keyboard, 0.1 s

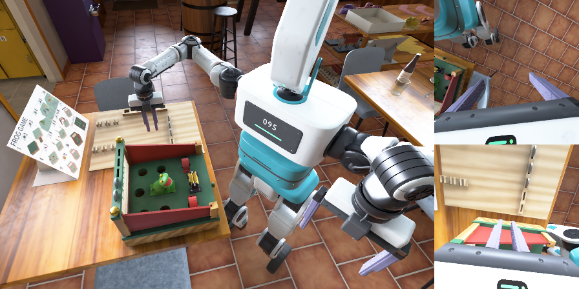R -269 728 783, 0 100 -1, 97 0 23, 24. L 264 520 200, 0 100 0, 71 0 -70, 128. Base. Camera 939, 2 73 69, 100 -2 0

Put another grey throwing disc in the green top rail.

R> d5 f10 w21 z3
